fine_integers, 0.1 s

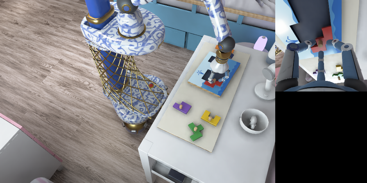R 563 57 747, 0 -1 -100, 70 -71 1, 36, tips 0 -28 147, 22 13 147, -22 12 147. Base. Camera 720 -752 1729, -39 43 -81, 82 57 -10
56327,5749,74703,28976,11854,-150,3619,0,-2752,14700,2200,1270,14664,-2208,1249,14703,0,0,0

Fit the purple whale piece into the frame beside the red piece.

55870,4542,76712,28201,12422,-346,4190,0,-2955,14697,2537,1468,14668,-2501,1416,14706,-11,6,-1
